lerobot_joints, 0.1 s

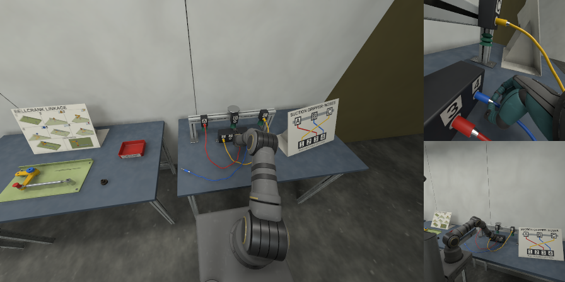R joints 18 67 11 77 81 -37 -9, 633 -186 32, 54 1 -84, 0 -100 -1, 0, tips 15 29 91, 16 46 92, 5 36 57. Torso joints 593. Base. Head -9 49. Camera 18 147 783, 65 -10 -75, -15 -99 0
{"j1.pos": 18.1, "j2.pos": 66.6, "j3.pos": 11.3, "j4.pos": 76.8, "j5.pos": 80.7, "j6.pos": -36.6, "j7.pos": -9.0, "grip.pos": 0, "thumb_x.pos": 14.9, "thumb_y.pos": 28.5, "thumb_z.pos": 91.1, "index_x.pos": 15.9, "index_y.pos": 45.9, "index_z.pos": 91.5, "middle_x.pos": 5.2, "middle_y.pos": 36.4, "middle_z.pos": 56.6, "t1.pos": 593.3, "forward.pos": 0.0, "left.pos": 0.0, "turn_left.pos": 0.0, "pan.pos": -8.6, "tilt.pos": 48.7}

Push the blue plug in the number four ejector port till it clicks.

{"j1.pos": 18.1, "j2.pos": 66.6, "j3.pos": 11.2, "j4.pos": 76.8, "j5.pos": 80.5, "j6.pos": -36.5, "j7.pos": -8.8, "grip.pos": 15, "thumb_x.pos": 13.9, "thumb_y.pos": 20.5, "thumb_z.pos": 90.1, "index_x.pos": 13.9, "index_y.pos": 57.8, "index_z.pos": 91.5, "middle_x.pos": 5.2, "middle_y.pos": 36.4, "middle_z.pos": 60.6, "t1.pos": 593.3, "forward.pos": 0.1, "left.pos": 0.0, "turn_left.pos": 0.0, "pan.pos": -8.6, "tilt.pos": 48.7}
